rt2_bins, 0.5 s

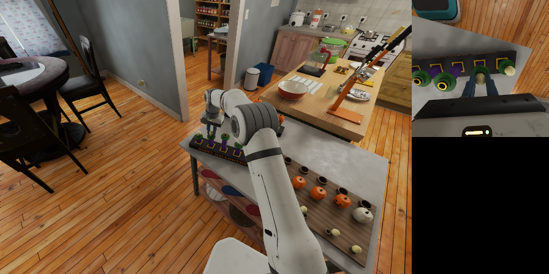R 582 458 139, 0 1 -100, -7 100 1, 22. Base. Camera -5 187 745, 63 33 -70, 46 -89 0

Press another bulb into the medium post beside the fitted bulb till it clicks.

0 128 129 127 128 128 128 179 128 128 128
